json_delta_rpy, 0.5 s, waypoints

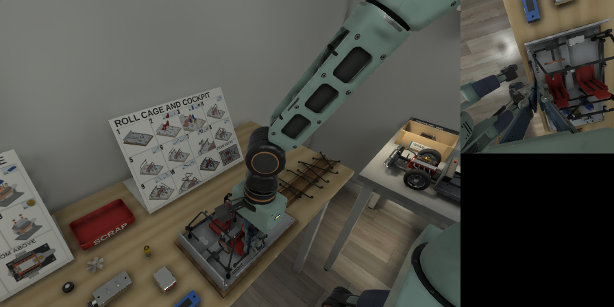R 361 158 81, -1 0 -100, 100 1 -1, 3. Base. Camera 170 442 596, 57 -58 -59, -69 -72 4

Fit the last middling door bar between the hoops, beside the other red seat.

{"arm": {"position": {"x": 0.0, "y": 0.0, "z": -10.0}, "rotation": {"roll": 0.1, "pitch": -0.5, "yaw": 0.1}, "grip": 0.00}}
